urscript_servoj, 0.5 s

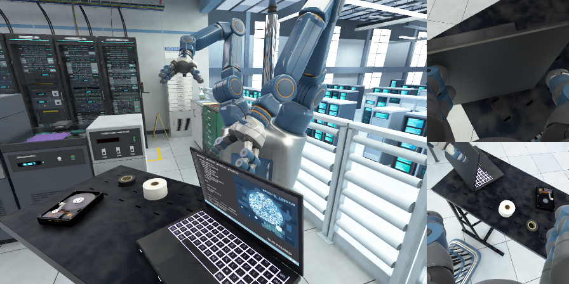R joints 18 -39 -10 145 34 38 4, 293 -253 383, 74 33 -59, 46 -89 7, 115, tips 0 -72 116, 15 70 117, -15 70 117. L joints -20 32 -15 118 129 11 -66, 549 56 200, 60 -37 -71, -53 -85 0, 104, tips 0 64 116, 12 -62 118, -15 -62 118. Torso joints 456. Camera 998 250 404, -84 -44 -31, -46 89 -1
servoj([0.3103, -0.6821, -0.1666, 2.5231, 0.5907, 0.6606, 0.0652]) # right
rq_move(0) # right
set_thumb([0.000, -0.072, 0.116]) # right
set_index([0.015, 0.070, 0.117]) # right
set_middle([-0.015, 0.070, 0.117]) # right
servoj([-0.3414, 0.5621, -0.2649, 2.0580, 2.2516, 0.1899, -1.1509]) # left
rq_move(24) # left
set_thumb([0.000, 0.064, 0.116]) # left
set_index([0.012, -0.062, 0.118]) # left
set_middle([-0.015, -0.062, 0.118]) # left
set_torso([0.456])

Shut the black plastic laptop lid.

servoj([0.3097, -0.6801, -0.1682, 2.5217, 0.5906, 0.6614, 0.0641]) # right
servoj([-0.3645, 0.8705, -0.2596, 1.6681, 2.3088, 0.1019, -1.0263]) # left
rq_move(21) # left
set_index([0.019, -0.063, 0.117]) # left
set_middle([-0.015, -0.063, 0.118]) # left
